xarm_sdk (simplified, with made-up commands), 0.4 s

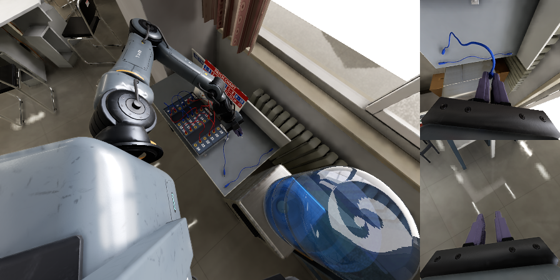R -278 33 820, -51 5 -86, -2 100 7, 24. L 409 308 1061, 41 -36 -84, 91 23 34, 10. Base. Head 74 69. Camera 175 54 1744, 10 35 -93, 96 -27 0
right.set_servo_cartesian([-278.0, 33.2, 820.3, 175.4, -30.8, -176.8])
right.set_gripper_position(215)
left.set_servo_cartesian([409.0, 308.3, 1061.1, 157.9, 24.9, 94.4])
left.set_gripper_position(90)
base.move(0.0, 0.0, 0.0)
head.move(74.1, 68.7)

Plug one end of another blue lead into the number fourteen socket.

right.set_servo_cartesian([-277.9, 33.1, 820.1, 175.4, -30.7, -176.8])
left.set_servo_cartesian([349.1, 350.4, 1089.3, 144.7, 10.0, 57.8])
left.set_gripper_position(0)
base.move(0.2, 0.3, 0.0)
